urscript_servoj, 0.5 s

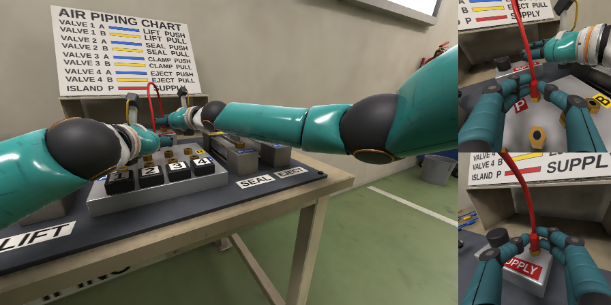R joints 68 32 -35 65 17 -13 123, 799 -97 88, 90 41 -16, 42 -91 -1, 8, tips 0 -14 144, 12 9 146, -12 13 146. L joints 60 20 -45 94 -20 -48 140, 651 -55 74, 91 -35 -20, -39 -91 -17, 7, tips 0 12 144, 12 -12 146, -12 -13 147. Torso joints 419. Base. Head -25 20. Camera 185 -39 192, 85 -40 -34, -42 -91 0
servoj([1.1927, 0.5598, -0.6194, 1.1298, 0.3017, -0.2220, 2.1407]) # right
rq_move(238) # right
set_thumb([0.000, -0.014, 0.144]) # right
set_index([0.012, 0.009, 0.146]) # right
set_middle([-0.012, 0.013, 0.146]) # right
servoj([1.0448, 0.3561, -0.7911, 1.6359, -0.3419, -0.8416, 2.4424]) # left
rq_move(241) # left
set_thumb([0.000, 0.012, 0.144]) # left
set_index([0.012, -0.012, 0.146]) # left
set_middle([-0.012, -0.013, 0.147]) # left
set_torso([0.419])
set_base([0.000, 0.000, 0.0000])
set_head([-0.4350, 0.3481])

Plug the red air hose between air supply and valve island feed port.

servoj([1.1920, 0.5591, -0.6179, 1.1301, 0.3022, -0.2204, 2.1418]) # right
rq_move(203) # right
set_thumb([0.000, -0.021, 0.146]) # right
set_index([0.012, 0.021, 0.147]) # right
set_middle([-0.012, 0.020, 0.147]) # right
servoj([1.0448, 0.3560, -0.7939, 1.6299, -0.3319, -0.8430, 2.4401]) # left
rq_move(202) # left
set_thumb([0.000, 0.022, 0.145]) # left
set_index([0.012, -0.021, 0.146]) # left
set_middle([-0.012, -0.020, 0.146]) # left
set_base([0.000, 0.000, 0.0001])
set_head([-0.4349, 0.3468])
